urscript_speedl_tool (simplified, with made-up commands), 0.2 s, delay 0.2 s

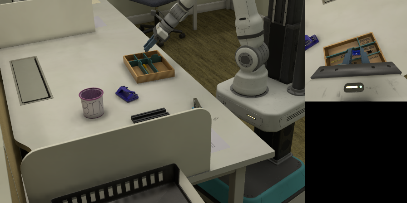R -64 763 1827, -70 71 -6, -7 1 100, 25. Base. Camera 870, -2 50 87, 100 5 0

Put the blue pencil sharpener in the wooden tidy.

speedl(in_tool([-0.087, 0.076, 0.030, 0.26, 0.12, -0.21]), a=5)
rq_move(253)
set_base([0.000, 0.000, 0.00])
